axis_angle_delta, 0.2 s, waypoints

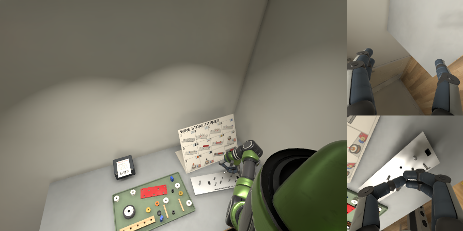R 409 -605 901, -1 0 -100, -81 -59 0, 0, tips 0 -7 129, 12 5 129, -12 8 131. L 401 276 1037, 73 13 -67, -66 -12 -74, 126, tips 0 75 145, 12 -74 147, -12 -74 147. Base. Camera 106 -46 1771, 67 -39 -63, -51 -86 0

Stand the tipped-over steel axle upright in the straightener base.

right position: 0.1 -0.2 0.5; rotation: -0.01 -0.02 -1.00 16.8; thumb: 0.0 0.1 0.0; index: 0.0 0.0 0.0; middle: 0.0 -0.4 -0.3
left position: 0.0 0.0 0.0; rotation: -0.95 -0.28 -0.13 0.1
base: 0.0 0.0 0.0
